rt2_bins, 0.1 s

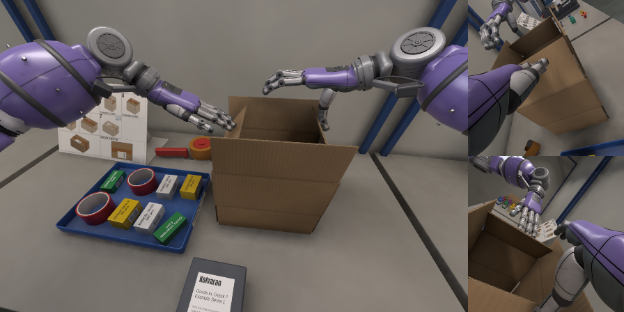R 574 -125 302, 11 43 -90, 24 86 44, 96, tips 14 -37 106, 21 129 107, 4 131 108, -13 131 104. L 542 117 249, 1 -10 -99, -8 99 -11, 29, tips 56 -104 75, 27 -143 97, 5 -152 103, -18 -145 97. Base. Head 2 40. Camera 170 3 506, 77 2 -64, 3 -100 0

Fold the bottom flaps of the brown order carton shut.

0 129 133 119 121 130 128 0 128 128 128 128 128 128 128 128 128 128 128 128 126 124 123 131 128 129 177 128 128 128 128 128 128 128 128 128 128 128 128 128 128 128 128 128
